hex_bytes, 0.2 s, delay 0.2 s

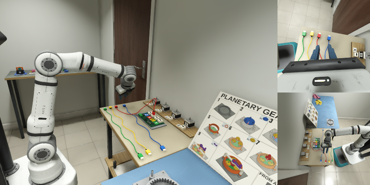R -86 382 951, -20 81 56, 75 -24 61, 28. Camera 495, 1 35 94, 100 -4 0

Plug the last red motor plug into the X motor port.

7E979F8B27D38D597DBF8
